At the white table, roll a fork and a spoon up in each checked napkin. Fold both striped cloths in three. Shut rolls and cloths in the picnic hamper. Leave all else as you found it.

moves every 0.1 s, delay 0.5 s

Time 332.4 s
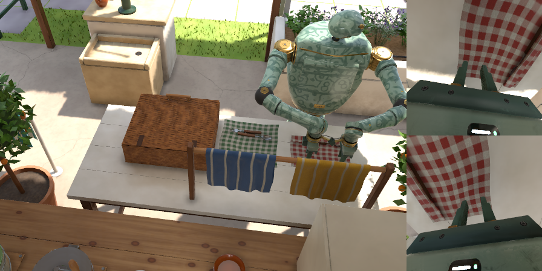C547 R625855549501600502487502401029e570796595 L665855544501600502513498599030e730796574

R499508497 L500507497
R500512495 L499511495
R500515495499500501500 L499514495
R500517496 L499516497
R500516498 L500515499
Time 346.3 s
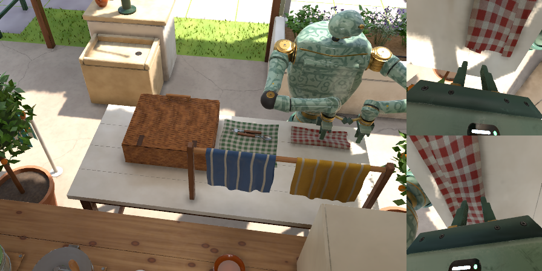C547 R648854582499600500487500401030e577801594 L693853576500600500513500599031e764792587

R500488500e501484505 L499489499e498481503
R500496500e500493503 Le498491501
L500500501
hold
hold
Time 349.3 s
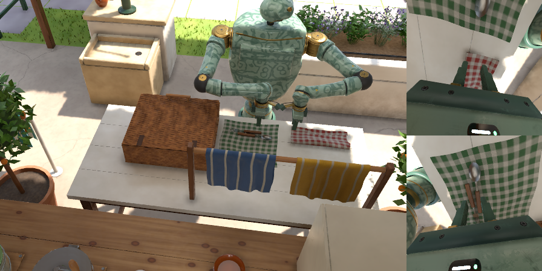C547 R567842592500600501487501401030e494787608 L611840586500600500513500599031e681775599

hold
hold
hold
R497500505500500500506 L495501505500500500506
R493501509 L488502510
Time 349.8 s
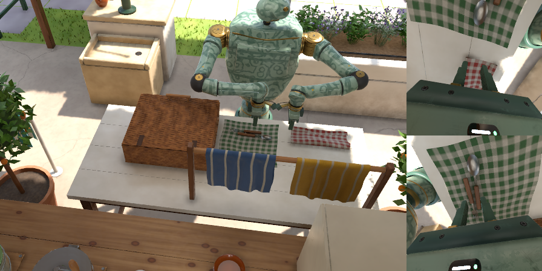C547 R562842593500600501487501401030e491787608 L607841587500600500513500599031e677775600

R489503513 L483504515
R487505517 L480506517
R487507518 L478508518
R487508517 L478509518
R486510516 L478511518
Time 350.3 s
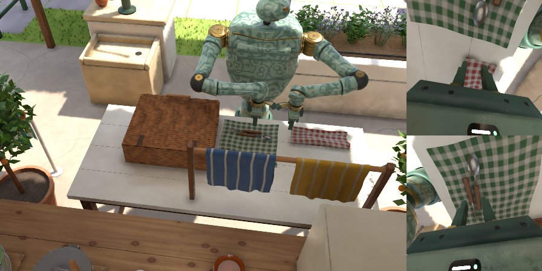C547 R562842593500600501487501401036e490787608 L606841587500600500513500599037e677775599

R486511516 L479512518
R487512515 L479513516
R487514515 L480514515
R488515513 L481516514
R489516511 L483516513
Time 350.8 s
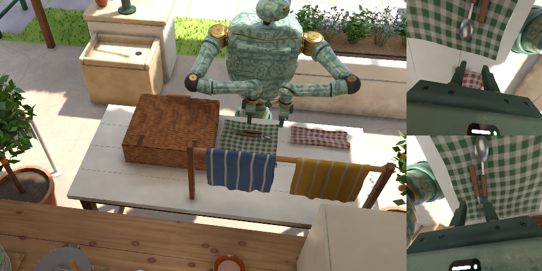C547 R555845602500600500487500401036e483789612 L595845596500600500513500599037e667778594

R492513508 L488513509
R496508506499500500500 L493508505
R498504503 L497504503
hold
hold
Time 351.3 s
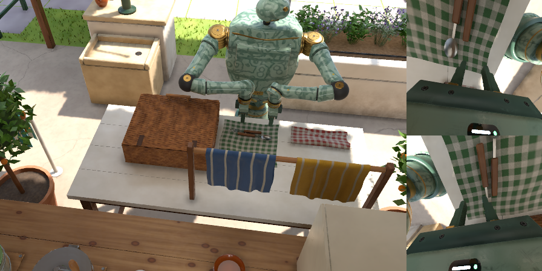C547 R548851609500600500487500401036e475794618 L585851604500600500513500599037e653784590

hold
R500503500 L500502500
R500507500 L500506500
R500510501 L500510501
R500512501 L500512501
R500513501501500500500 L501513501
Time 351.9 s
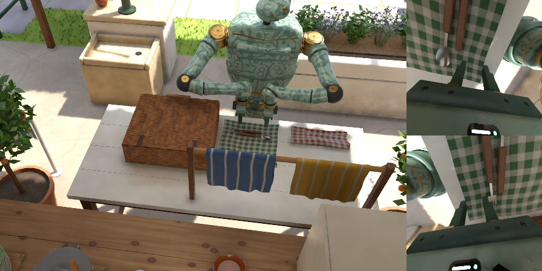C547 R545857612500600500487500401036e473796620 L580857608500600500513500599037e649787590

R500513501 L501512501499500500500
R501510501 L500509501
R501506500 L499505501
R500502500 L500502500
hold
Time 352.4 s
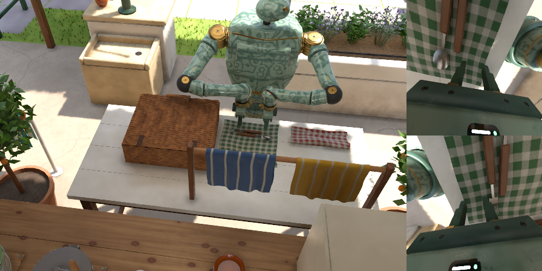C547 R545861612500600500487500401036e473799621 L580861608500600500513500599037e649790591

hold
L500500501
hold
R500501501 L500501501
R500502501 L500502500
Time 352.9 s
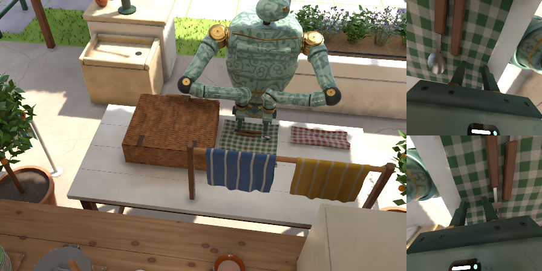C547 R545866612500600501487501401036e474801622 L580865608500600499513501599037e649793592

R500502500 L500502500
R500502500 L500502500500499500497
R500503500 L500503500500499500490
hold
L500502500500500500509
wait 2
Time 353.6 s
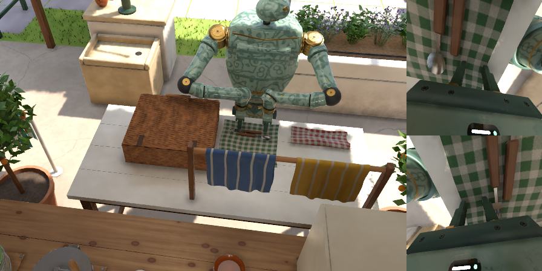C547 R545866613500600501487501401035e474802622 L580866608500600500513500599037e649793592

hold
hold
R500502500500500500497 L500502500500500500497
hold
L500502500500500500497
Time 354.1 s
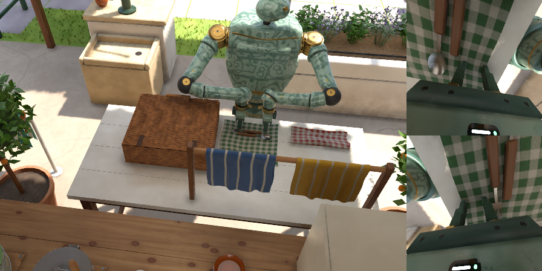C547 R545866613500600500487500401035e474802622 L580866608500600500513500599036e649793592

R500502500501500500497
L501502500500500500497
R500502501500500500497
L500502500500500500497
R500503501500500500497
L501502500500500500497
R500502500501500500497
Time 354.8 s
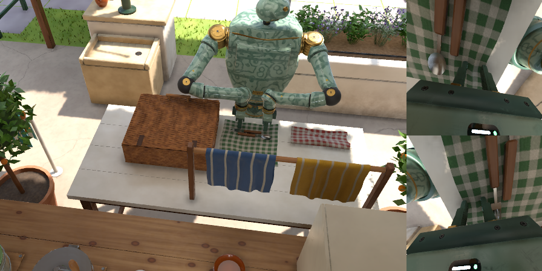C547 R545866612500600500487500401030e474802622 L580866608500600500513500599031e649793592

L500502500500500500497
R500502500500500500497
L500502499500500499497
R500502501500500500497
L501502500499500500497
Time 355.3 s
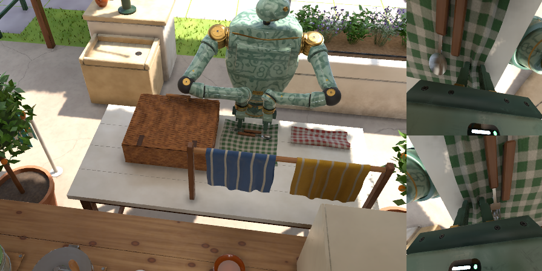C547 R545866613500600500487500401024e474802622 L580866608500600500513500599022e649793592

R500502501500500500497
L501502500500500500497
R499503500501500500497
L501502499500500500497
R500502500500500500497
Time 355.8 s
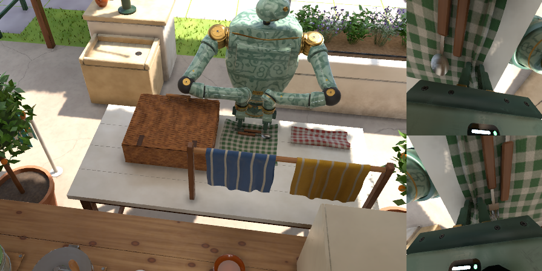C547 R545866612500600500487500401016e474802622 L580866608500600500513500599017e648793592

L500503500
hold
L500502500
hold
hold
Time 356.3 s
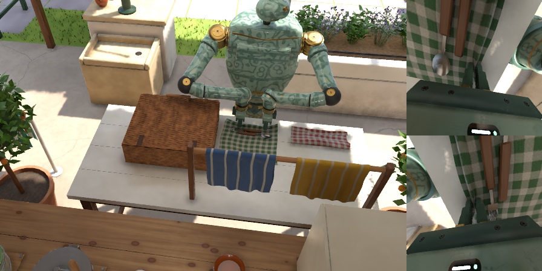C547 R545866613500600501487501401010e474802622 L580866608500600500513500599008e649793592

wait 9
R500499500502500499500 L500499499502499500500
R499496499503500499500 L500496498504499500500
R499491498505500499500 L500492497505500499500
R499488498507500499500 L500490497507500499500
R500489497508500499500 L499490497508500499500
R500492495508500499500 L499491496508500499500
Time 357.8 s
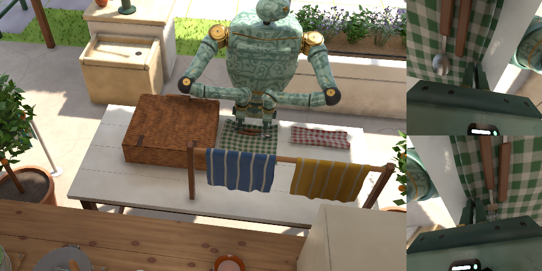C547 R545866613500600500487500401007e474802622 L580866608500600500513500599008e648793592

R499493495508500499500 L499493495508500499500
R499493495509500499500 L499493494509500499500
R500494494509500499500 L499494494509500499500
R500495494508500499500 L499495494508500499500
R499496494508500499500 L499496494508500499500
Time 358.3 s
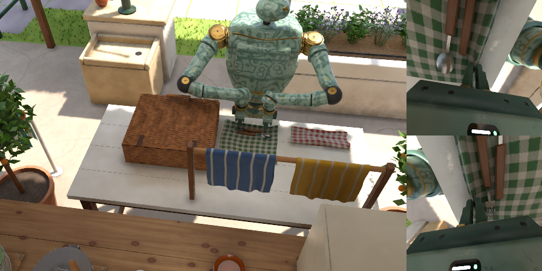C547 R545862611502599511487511401007e473799621 L580862607502599511512489599008e649790591

R499497494508500499500 L499497494508500499500
R499499493508500499500 L499498494508500499500
R499500493508500498500 L499499493508500499500
R499500493508500499500 L499500493509500499500
R499500493508500499500 L499501493509500499500
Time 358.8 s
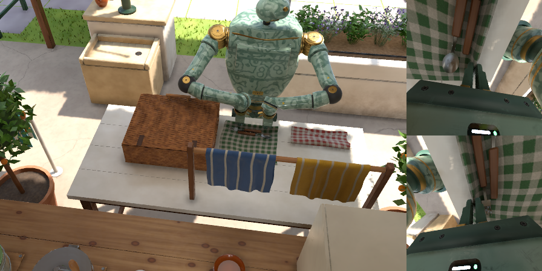C547 R545859608504596527487527405007e475798619 L579858603504596527512473596008e648788590

R500500492508500499500 L500501492508500499500
R500501492509500499500 L499501492508500499500
R499501492509500499500 L499501492508500499500
R499501493508500499500 L499501493508500499500
R499502493508500499500 L499502493508500499500
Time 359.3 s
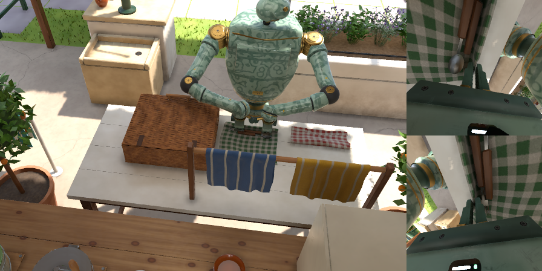C547 R544858605506591541488541410007e478797617 L579858600505591540511459591008e645789590

R499502492508500499500 L498502492508500499500
R499503490508500499500 L498503490508500499500
R499503489507500499500 L499502490507500499500
R499502489505500499500 L499502489505500499500
R499501489503500499500 L498501489503500500500
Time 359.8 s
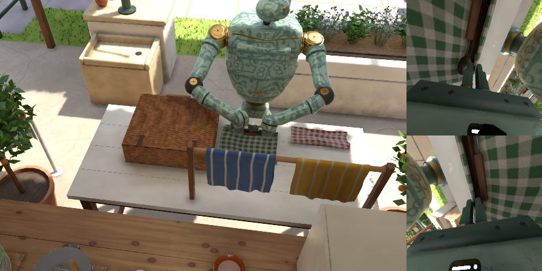C547 R543858600507582556489557419007e484796614 L578858595507582556510443582008e639791590

R499501492 L498501492
R499500495501500500500 L499500495501500500500
L500500498
hold
hold
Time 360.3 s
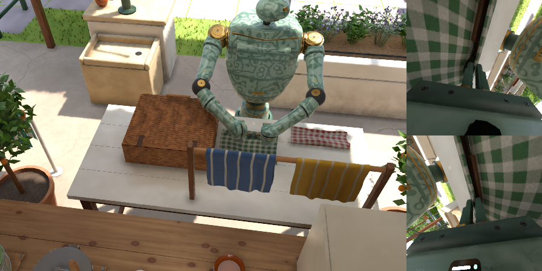C547 R543860594509573567490568427007e494795610 L578860589509573567509432573008e629793591

hold
R500500500500500500513 L500499500500500500513
hold
hold
L500500501
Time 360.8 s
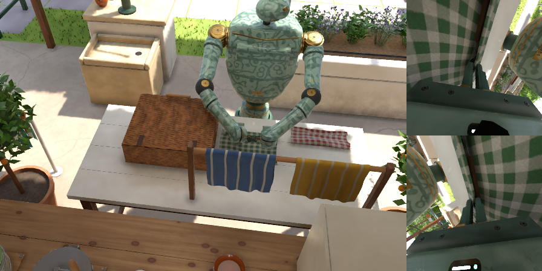C547 R542860592510572569490570429007e497795609 L577860587509572569509431571008e625794591

hold
hold
hold
hold
R500498494498500500516 L500498495498500500515e498503500
R499496488496499501500 L499496488496500500500e496501501
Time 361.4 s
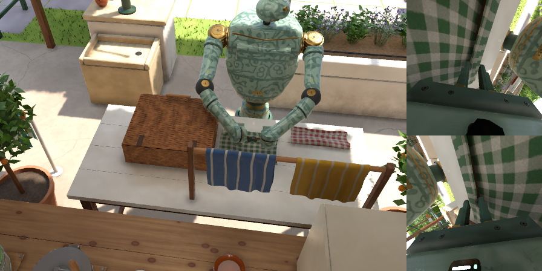C547 R542860591510572569490570429020e497795609 L577860587509572569509431571021e625794591

R498494483494499501500 L498495483494500501500e497498500
R497493481492500501500 L497493481491501501500e499495498
R498493482490500501500 L497493482490500501500
R498493485489500502500 L498493485490500502500
R498494487489500502500 L499494487489500502500
R499494488489500501500 L499494488489500501500
R499496488489500501500 L498496488489500501500
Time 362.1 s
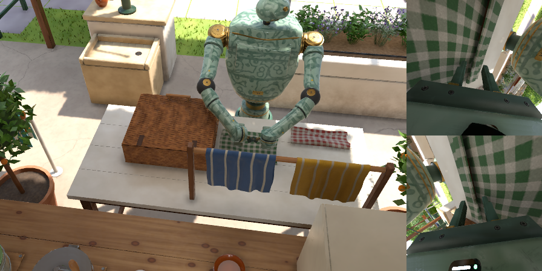C547 R542859587508575565490566425036e499792608 L577859582509575565509434575036e624794591

R498498487490500501500 L498498488490500501500
R498499487490500501500 L499499487490500501500
R498500487489501502500 L499500486489500502500
R498501486489501502500 L498500486489500502500
R499501486490500501500 L498500486490500501500
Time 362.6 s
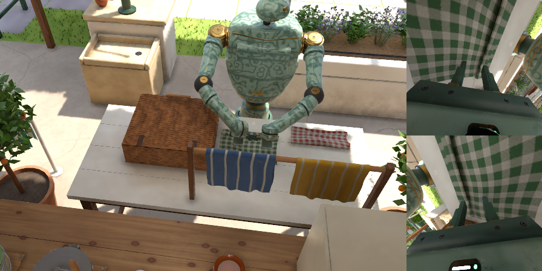C547 R541855578506587549489549414036e495788607 L575855573507587549511451586036e628790590

R498501486490500501500 L498501486490500501500
R497501485489500501500 L498502486489500502500
R498501486489500501500 L498502486489500502500
R499502486490500502500 L498502486489500501500
R499503487490500502500 L498502486490499501500
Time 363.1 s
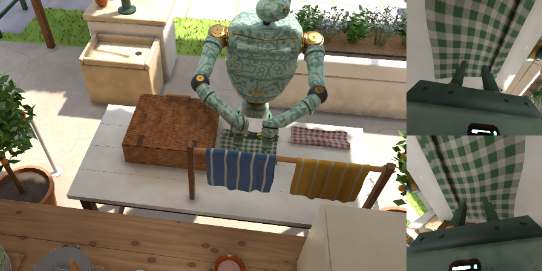C547 R540855570504595531487531406036e492787608 L574855566504595531512469594036e631789589

R499503488490500501500 L499503487491500501500
R498502491493500501500 L499502491493500501500
R499501494496500500500 L499501495495500501500
R500500497497500500500
L500500499
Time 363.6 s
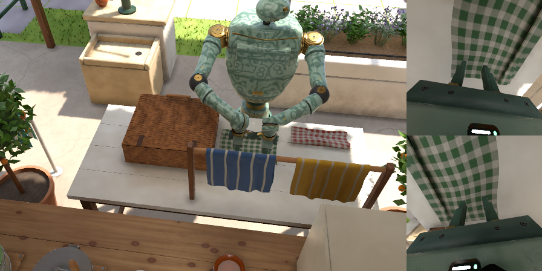C547 R538856562501599512487512402036e490787608 L573856558502599511513489598036e633789589

hold
hold
R500503500 L500503501
R500506499 L500506500
R499509499 L500509500
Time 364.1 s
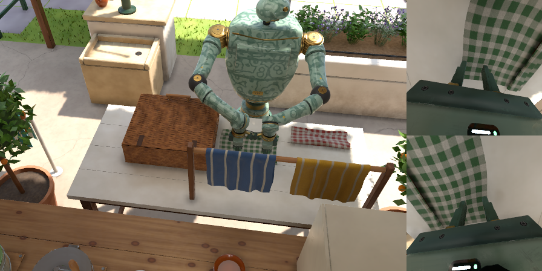C547 R538857558500600500487500401036e489788609 L573857553500600500513500599036e634789589

R499511498 L500511499
R500513498501501500500 L500512499
R500512498 L500511499
R500509499 L500508499
R500505500 L500505500
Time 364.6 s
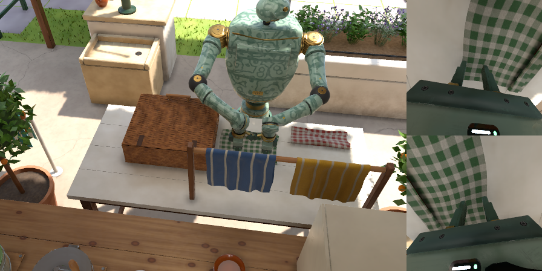C547 R538859557500600500487500401036e489789609 L573859553500600500513500599036e634790589

R500502500
hold
hold
hold
R500501501 L500500500
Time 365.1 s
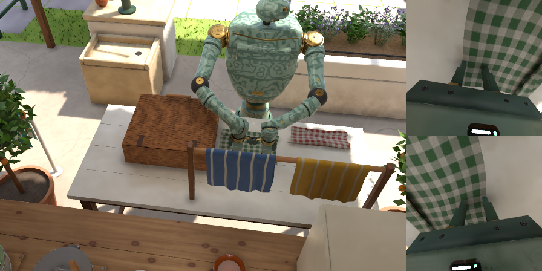C547 R538865556500600501487501401036e492792609 L573865552500600500513500599036e632793590

R500502501 L500502500
R500503501500500500497 L500503501
R500503500500500500496 L500503501
hold
R500503501500500500503
hold
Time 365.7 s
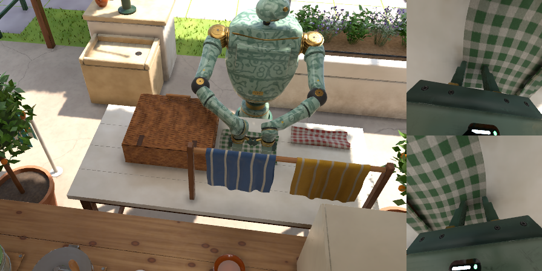C547 R538866556500600501487501401036e492793609 L572865552500600500513500599036e632794591

hold
hold
hold
R500502501501500500497 L500503501500500500497
hold
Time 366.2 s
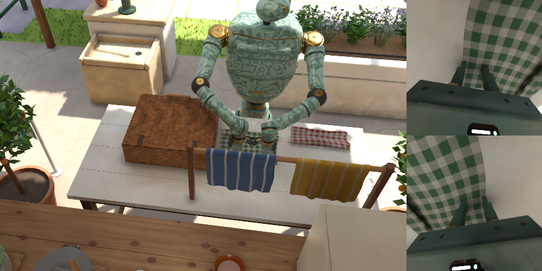C547 R538866556499600499486499401035e492793610 L572866552500600500513500599036e632794591

R500503500501500499497 L500503500501500500497
hold
R500503501500500500497 L500503501500500500497
hold
R500502501501499500497 L500502501501500500497
hold
R500503501501500500497 L500503500500500500497
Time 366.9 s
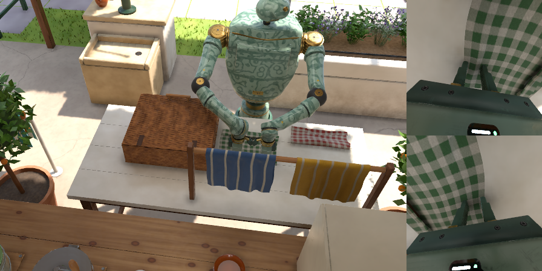C547 R538866556500600500486500401029e492793610 L572866552500600500513500599030e631794591

hold
R500503501500500500497 L501503501500500500497
hold
R500502501501500500497 L500503501501500500497
hold
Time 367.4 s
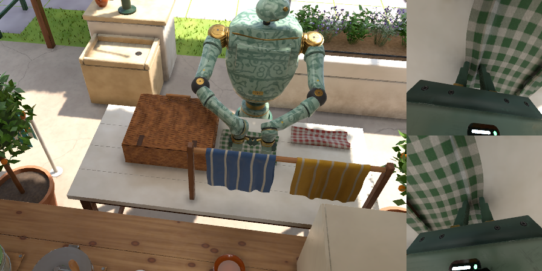C547 R538866556500600500487500401021e492793610 L572866552500600500513500599021e631794591

R500503501500500500497 L501503501500500500497
hold
R500503501501500500497 L500503501501500500497
hold
R500503501500500500497 L500503501500500500497
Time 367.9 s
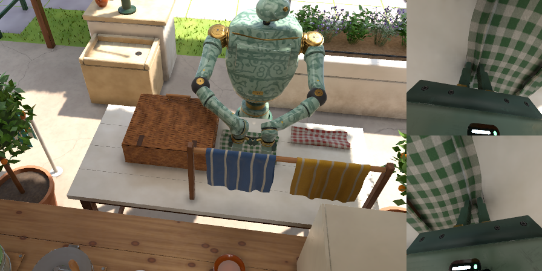C547 R538866556500600500487500401015e492793610 L572866552500600500513500599016e631794591

hold
R499503500500500500497
hold
hold
hold
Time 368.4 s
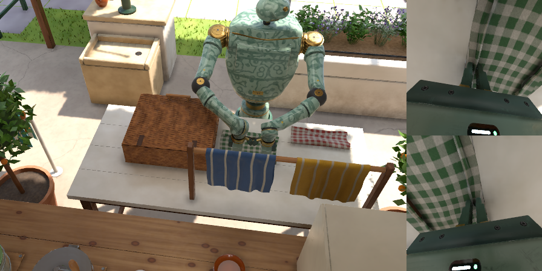C547 R538866556500600500487500401005e492793609 L572866552500600500513500599007e631794591

hold
R499502500501500500508
hold
R499503500500500500500
hold
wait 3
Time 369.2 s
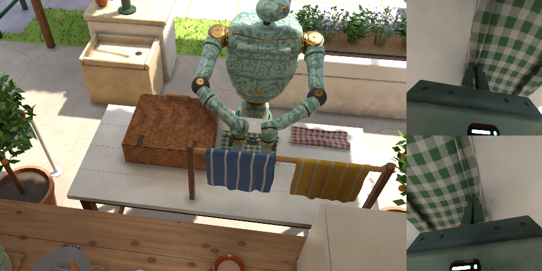C547 R538866556500600500487500401002e492793609 L572866552500600499513501599007e632794591

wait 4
R499498501 L501499501501500500500
R499493503 L501494502
R500486504 L501487503
R500481507 L501481505
R500481509499500500500 L501481507
R501483511 L501483510499500500500
R501484513499500501500 L502484512
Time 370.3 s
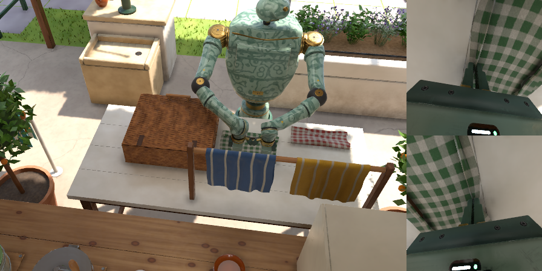C547 R538866556500600500487500401002e492793610 L572866552500600500513500599007e632794591

R501485514498500501500 L503486514499500500500
R502487515 L503487515499500500500
R502489516499500500500 L502489516499500500500
R502491517499500500500 L503491518498500500500
R501493519498500501500 L503493519
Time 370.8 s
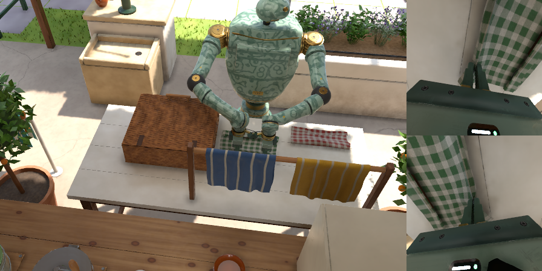C547 R538857560500600499487499401002e486788610 L572857555500600499513501599007e636790589

R502495520 L503495519499500500500
R502497520499500500500 L503497520499500500500
R502498520499500500500 L503498520498500500500
R502498520499500501500 L503498520
R502498520499500501500 L503498520499500499500
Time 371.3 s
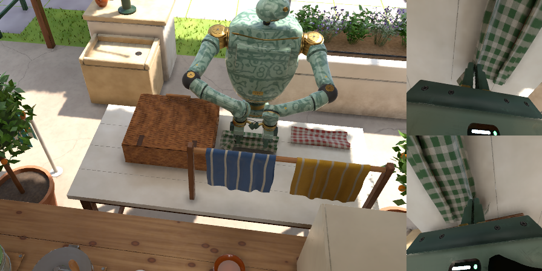C547 R539851567500600496487496401002e480785612 L574851563499600497513503599007e643786589

R502499520498500500500 L504499519499500499500
R502500520 L503499520498500500500
R502500520499500501500 L503499520
R502501520499500501500 L503502520499500500500
R502504520 L503504519
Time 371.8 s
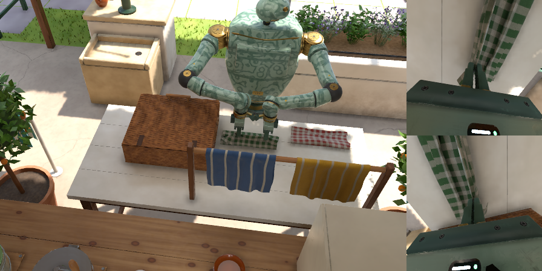C547 R541848579499600493487492401002e476785614 L575849574498600493513507599007e647784589

R502507519499500500500 L503507518499500500500
R502509518 L503509517
R502510517499500501500 L503511517499500499500
R501511516499500501500 L503511517
R501512516 L503512517499500500500
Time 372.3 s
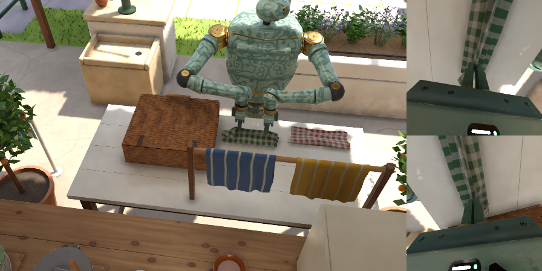C547 R542848588499599490487489401002e473786616 L576848584498599490513510599007e650784589

R502512516499500500500 L503512516
R502512516 L503512516499500500500
R501512516499500501500 L502512515
R501513516 L502513515499500500500
R502512516 L503513516499500499500
